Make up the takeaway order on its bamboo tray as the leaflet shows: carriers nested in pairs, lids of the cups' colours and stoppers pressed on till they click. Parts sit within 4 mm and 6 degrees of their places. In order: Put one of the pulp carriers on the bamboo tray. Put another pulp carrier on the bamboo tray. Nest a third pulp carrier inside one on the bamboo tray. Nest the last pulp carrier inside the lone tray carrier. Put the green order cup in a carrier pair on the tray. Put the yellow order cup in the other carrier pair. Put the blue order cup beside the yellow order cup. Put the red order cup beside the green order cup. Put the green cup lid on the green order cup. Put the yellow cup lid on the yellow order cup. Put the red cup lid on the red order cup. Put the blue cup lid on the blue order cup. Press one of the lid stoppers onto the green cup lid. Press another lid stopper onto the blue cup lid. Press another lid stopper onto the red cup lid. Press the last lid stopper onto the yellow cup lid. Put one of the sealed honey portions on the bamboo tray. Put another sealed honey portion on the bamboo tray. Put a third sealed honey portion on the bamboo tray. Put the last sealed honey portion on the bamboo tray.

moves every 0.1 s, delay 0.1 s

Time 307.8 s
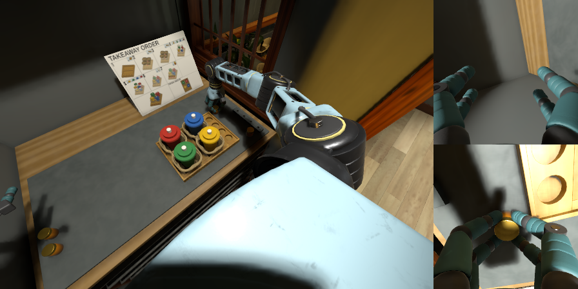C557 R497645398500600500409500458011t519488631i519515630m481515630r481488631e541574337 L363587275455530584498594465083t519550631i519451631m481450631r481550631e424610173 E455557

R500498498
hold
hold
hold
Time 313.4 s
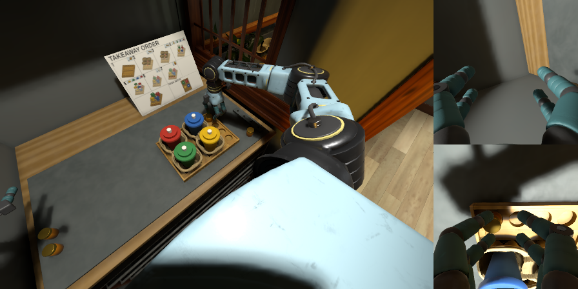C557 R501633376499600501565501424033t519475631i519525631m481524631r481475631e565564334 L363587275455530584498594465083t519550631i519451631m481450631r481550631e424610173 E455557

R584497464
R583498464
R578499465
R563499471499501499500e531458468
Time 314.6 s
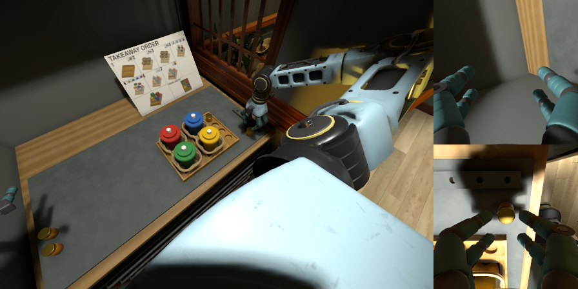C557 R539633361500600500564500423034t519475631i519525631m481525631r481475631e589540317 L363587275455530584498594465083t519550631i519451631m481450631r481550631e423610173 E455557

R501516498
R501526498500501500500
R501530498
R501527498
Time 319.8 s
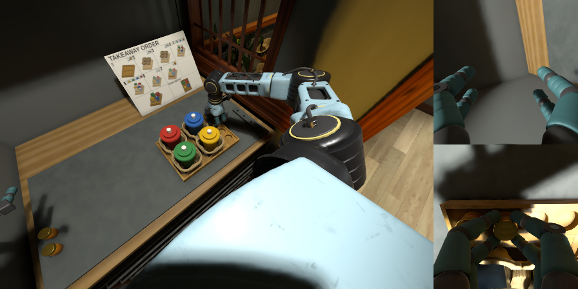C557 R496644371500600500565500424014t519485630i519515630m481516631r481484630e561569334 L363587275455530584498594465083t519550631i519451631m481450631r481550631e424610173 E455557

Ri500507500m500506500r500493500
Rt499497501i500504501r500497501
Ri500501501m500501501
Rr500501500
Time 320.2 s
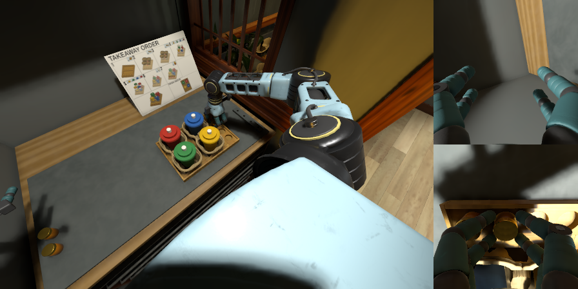C557 R496644371500600500565500424026t519479631i519521631m481521631r481478631e561569334 L363587275455530584498594465083t519550631i519451631m481450631r481550631e424610173 E455557

Rm500499500r500501500
hold
hold
R500490499
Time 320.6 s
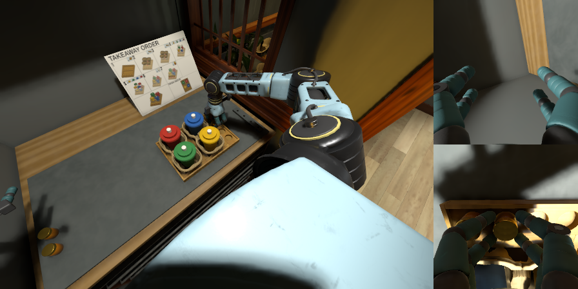C557 R496644371500600500565500424025t518479631i519521631m481520631r481479631e561569334 L363587275455530584498594465083t519550631i519451631m481450631r481550631e424610173 E455557

R500479499
R500458499500501500500
R498441499501502500500
R494432501504506502500
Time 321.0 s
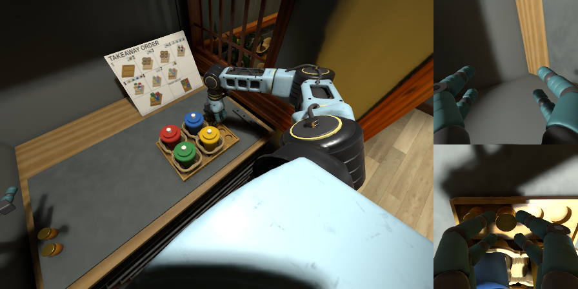C557 R496633371499600501565501424025t518479631i519521631m481520631r481479631e563565334 L363587275455530584498594465083t519550631i519451631m481450631r481550631e424610173 E455557

R487435503509512505500
R476450506516522511500
R464467508521531517500
R452476507524539526500
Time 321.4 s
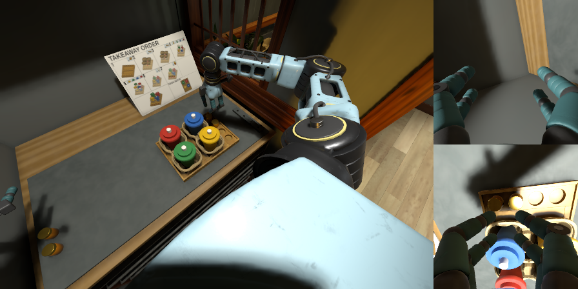C557 R490616373492598516547518414025t518479631i519521631m481520631r481479631e565562335 L363587275454530584498594465083t519550631i519451631m481450631r481550631e424610173 E455557

R442476504524542534500
R436469496521541544500
R434462486516537552500
R435455475509530558500
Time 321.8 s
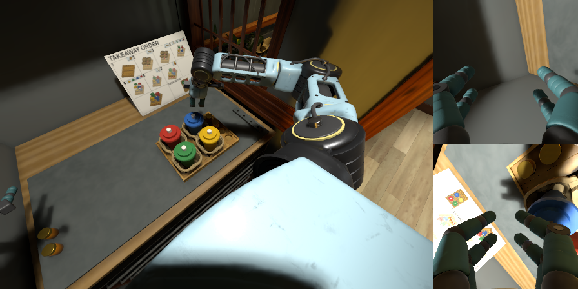C557 R470607375469582548492548412025t518479631i519521631m481520631r481479631e563564335 L363587275454530584498594465083t519550631i519451631m481450631r481550631e424610173 E455557

R438450465502523561500
R445446455495515562500e501512496
R452445448490509561500e502514495
R458446444487503559500e500518494
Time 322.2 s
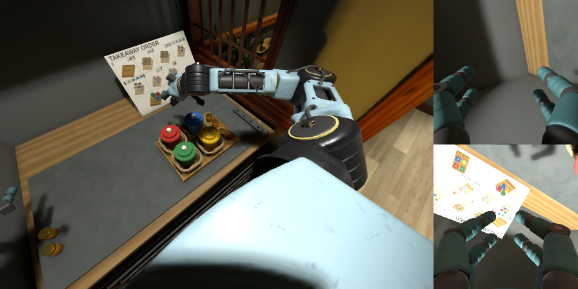C557 R451591363436551558447525419025t518479631i519521631m481520631r481479631e563568334 L363587275455530584498594465083t519550631i519451631m481450631r481550631e424610173 E455557

R465450444486500554500e496523494
R473459453488498543500
R482470465491497532500
R490482479495498519500
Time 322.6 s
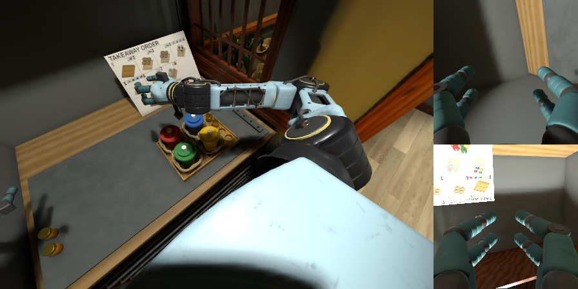C557 R441576348418521553444486418025t518479631i519521631m481520631r481479631e561575332 L363587275455530584498594465083t519550631i519451631m481450631r481550631e424610174 E455557

hold
hold
R500498498
hold
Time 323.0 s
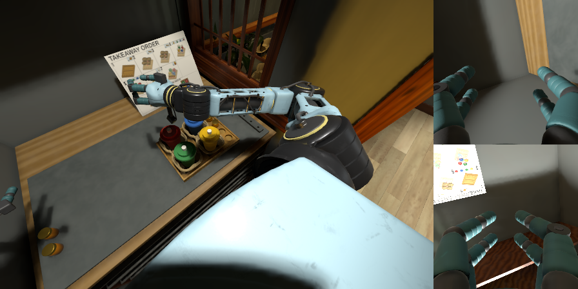C557 R440574345416515552446479418025t518479631i519521631m481520631r481479631e560577332 L363587275455530584498594465083t519550631i519451631m481450631r481550631e424610174 E455557

hold
hold
R500500499e498515493
Re496531485
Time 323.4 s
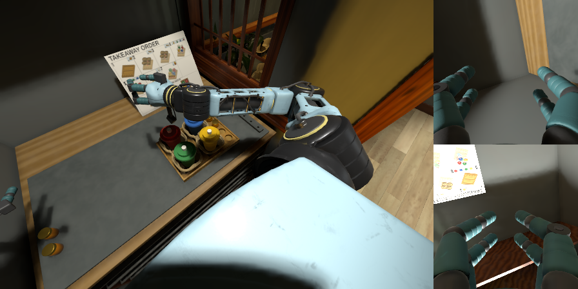C557 R440574345416515552446480418025t518479631i519521631m481520631r481479631e560578331 L363587275455530584498594465083t519550631i519451631m481450631r481550631e424610173 E455557

Re493545476
R501500499500500501500e489552468
Re484556462
R502500500e479556456
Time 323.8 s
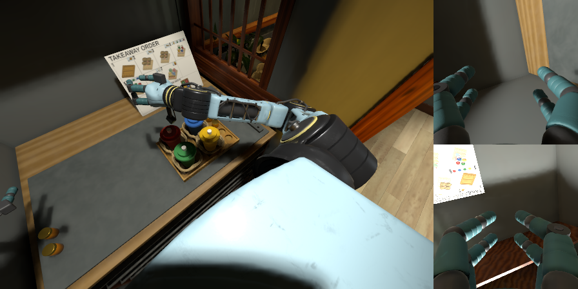C557 R439574345415515551447479418025t518479631i519521631m481520631r481479631e557592323 L363587275455530584498594465083t519550631i519451631m481450631r481550631e424610173 E455557

Re473554450
Re468550445
Re462545441
Re457539438
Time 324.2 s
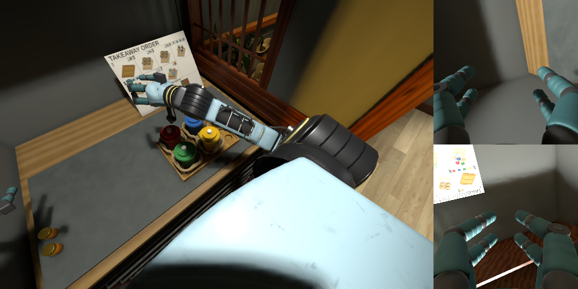C557 R439574345415515551447479418025t518479631i519521631m481520631r481479631e549609307 L363587275455530584498594465083t519550631i519451631m481450631r481550631e424610174 E455557

Re457530441
Re468518457
hold
R502500500
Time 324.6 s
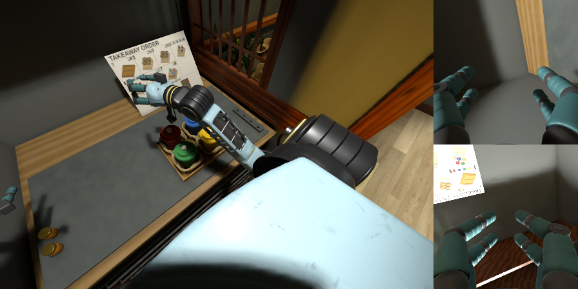C557 R440574345415515551447479418025t518479631i519521631m481520631r481479631e540615294 L363587275454530584498594465083t519550631i519451631m481450631r481550631e424610174 E455557

hold
hold
hold
hold
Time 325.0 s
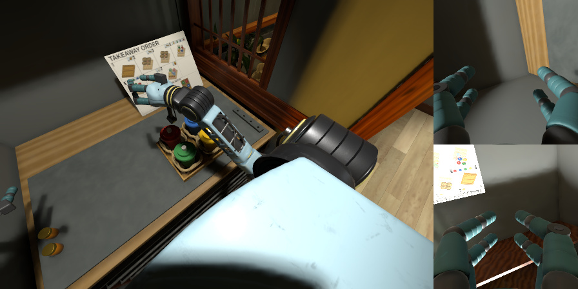C557 R440574345415515551447479418025t518479631i519521631m481520631r481479631e538616291 L363587275455530584498594465083t519550631i519451631m481450631r481550631e424610174 E455557

B500497495
B499490480
B498482462
B497475448
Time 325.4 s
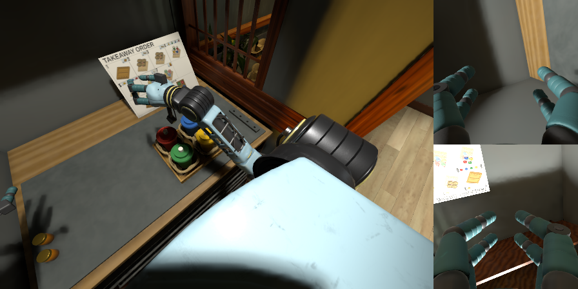C557 R440574346416515551447480418025t518479631i519521631m481520631r481479631e540616293 L364587276455530584498594465083t519550631i519451631m481450631r481550631e425610175 E455557

B497471442
R503500501500500500500 B497472442
B497476449
B498483464
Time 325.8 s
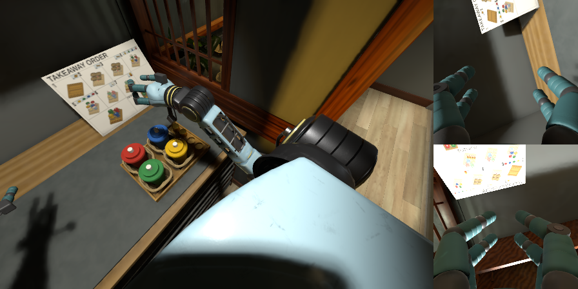C557 R440574345415515551447479418025t518479631i519521631m481520631r481479631e535616290 L363586275454530584498594465083t519550631i519451631m481450631r481550631e423610170 E455557

B499491482
B500494488
B500489477
B501481460
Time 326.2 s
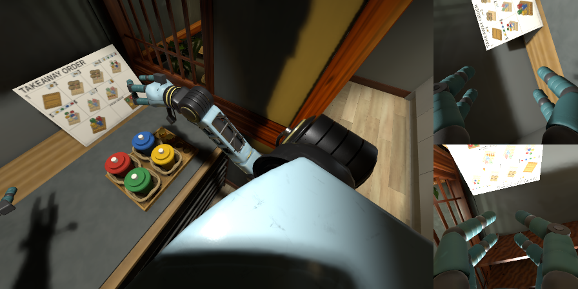C557 R440574346416515551446480418025t518479631i519521631m481520631r481479631e539616293 L363587275455530584498594465083t519550631i519451631m481450631r481550631e425610175 E455557

B501474447
B501470440
B501471442
B501476451
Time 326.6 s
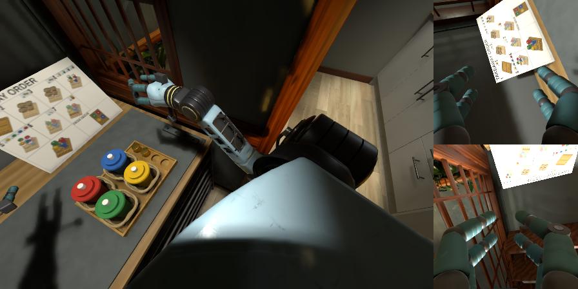C557 R440575345416515551447479418025t518479631i519521631m481520631r481479631e538616290 L363587275455530584498594465083t519550631i519451631m481450631r481550631e423610172 E455557

B500484466
B500493484
hold
hold
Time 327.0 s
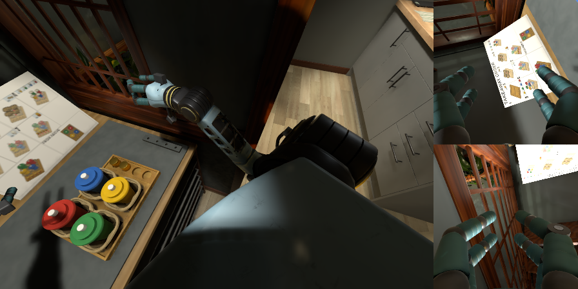C557 R439574345415515551447479418025t518479631i519521631m481520631r481479631e537616291 L363587275454530584498594465083t519550631i519451631m481450631r481550631e423610173 E455557

hold
hold
hold
hold
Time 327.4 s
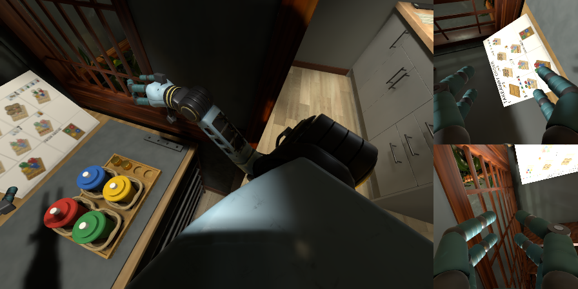C557 R440574345416515551447479418025t518479631i519521631m481520631r481479631e538616291 L363587275455530584498594465083t519550631i519451631m481450631r481550631e424610173 E455557

hold
hold
E505500
E520500
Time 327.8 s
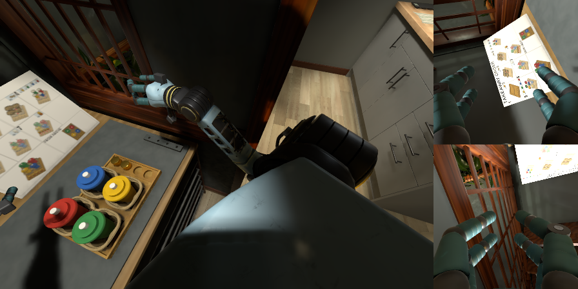C557 R440574346416515552446479418025t518479631i519521631m481520631r481479631e538616291 L363587276455530584498594465083t519550631i519451631m481450631r481550631e424610174 E455557

E545500
E574500
E603499
E628499
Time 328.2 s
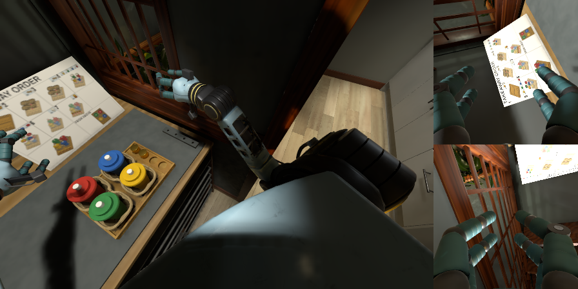C557 R474574357432515572426479435025t518479631i519521631m481520631r481479631e554616279 L381587310479530593489594467083t519550631i519451631m481450631r481550631e412610196 E471557

E647499
E660498
E666498
E666498
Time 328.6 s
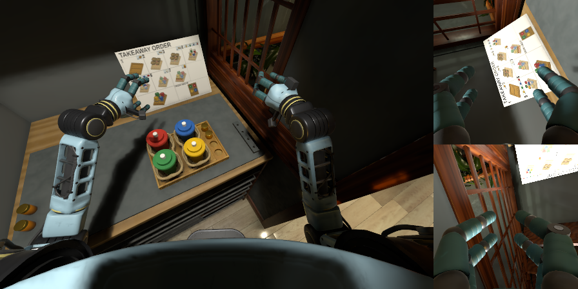C556 R559574345492515599402479495025t518479631i519521631m481520631r481479631e574616234 L457587365541530586471594481083t519550631i519451631m481450631r481550631e411610256 E509556

E658499
E643499
E622499
E595499
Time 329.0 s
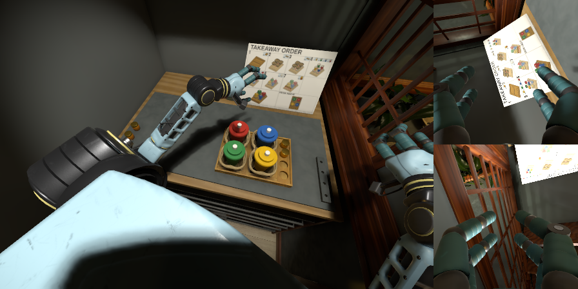C556 R614575292547515587416479550025t518479631i519521631m481520631r481479631e565617191 L540587365582530549465594500083t519550631i519451631m481450631r481550631e442610300 E542556

E565499
hold
hold
hold
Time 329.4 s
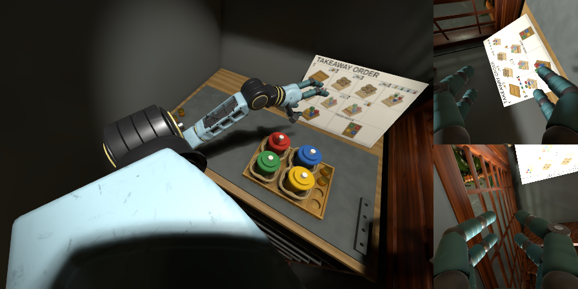C556 R628575257570515570433479571025t518479631i519521631m481520631r481479631e552617174 L577587348592530524467594510083t519550631i519451631m481450631r481550631e465610313 E559556

hold
hold
hold
hold
